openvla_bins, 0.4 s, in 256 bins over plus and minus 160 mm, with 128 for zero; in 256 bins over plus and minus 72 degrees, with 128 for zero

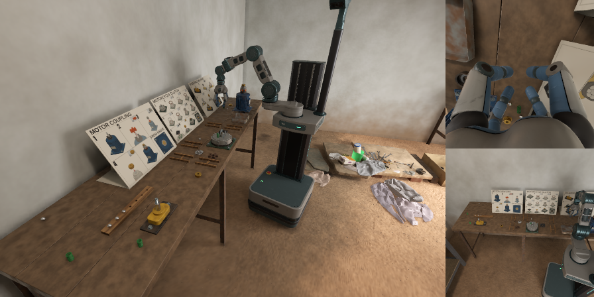R -14 -363 1724, 1 88 48, -62 -37 69, 41, tips 0 -30 157, 30 0 157, 0 30 157, -30 0 158. Base. Camera 617, -1 -87 -49

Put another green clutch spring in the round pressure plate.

130 95 197 128 138 133 66 128 128 128 128 128 128 128 128 128 128 128 128 128 128 128
